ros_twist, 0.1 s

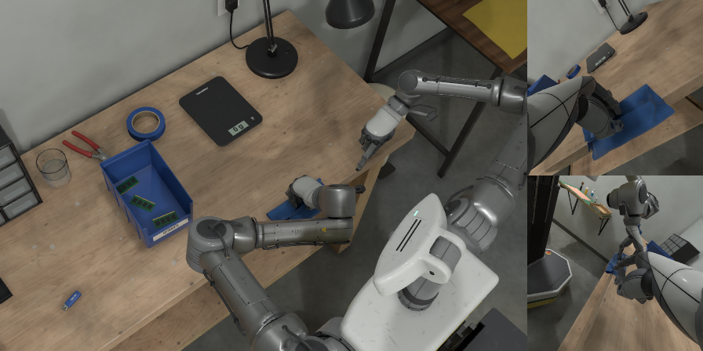R 435 -414 71, 1 18 -98, 3 98 18, 0, tips 27 86 102, 31 118 132, 5 43 71, -10 41 64. L 462 -182 26, 3 0 -100, -100 8 -4, 11, tips 16 -38 133, 24 -64 134, 6 -66 134, -12 -62 131. Base. Camera -20 543 1586, 34 -38 -86, -68 -73 5

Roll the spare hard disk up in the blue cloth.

right_twist: {linear: {x: 0.000, y: 0.000, z: 0.000}, angular: {x: 0.00, y: 0.00, z: 0.00}}
right_gripper: {position: 0.000}
right_thumb: {thumb_x: 0.000, thumb_y: 0.000, thumb_z: 0.000}
right_index: {index_x: 0.000, index_y: 0.000, index_z: 0.000}
right_middle: {middle_x: 0.000, middle_y: 0.000, middle_z: 0.000}
right_ring: {ring_x: 0.000, ring_y: 0.000, ring_z: 0.000}
left_twist: {linear: {x: 0.001, y: -0.002, z: 0.023}, angular: {x: 0.00, y: 0.00, z: 0.00}}
left_gripper: {position: 0.013}
left_thumb: {thumb_x: 0.000, thumb_y: 0.000, thumb_z: 0.000}
left_index: {index_x: 0.000, index_y: 0.000, index_z: 0.000}
left_middle: {middle_x: 0.000, middle_y: 0.000, middle_z: 0.000}
left_ring: {ring_x: 0.000, ring_y: 0.000, ring_z: 0.000}
cmd_vel: {linear: {x: 0.000, y: 0.000}, angular: {z: 0.00}}
